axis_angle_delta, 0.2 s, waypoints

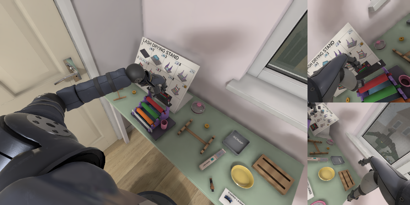R 378 -329 228, 32 12 -94, 88 32 34, 96, tips 15 -12 123, 24 105 125, 7 107 126, -10 40 66, -21 39 60. L 538 288 165, 7 0 -100, -97 25 -7, 34, tips 15 -22 124, 24 -71 125, 7 -71 125, -10 -41 65, -22 -39 59. Base. Head 33 51. Camera 114 41 703, 52 34 -78, 54 -84 0

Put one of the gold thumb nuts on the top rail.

right position: 0.0 0.0 0.0; rotation: 0.06 -0.03 1.00 0.8; thumb: -0.1 0.0 0.0; index: 0.0 0.0 0.0; middle: 0.0 0.0 0.0; ring: 0.0 0.0 0.0; little: 0.1 0.0 0.0
left position: 0.6 2.8 2.0; rotation: -0.05 0.08 0.99 5.0; gripper: 3.4; thumb: -0.1 0.0 0.0; index: 0.0 0.0 0.0; middle: 0.0 0.0 0.0; ring: 0.0 0.1 0.1; little: 0.0 0.0 0.0
base: 0.0 0.0 0.0
head: -0.2 0.0
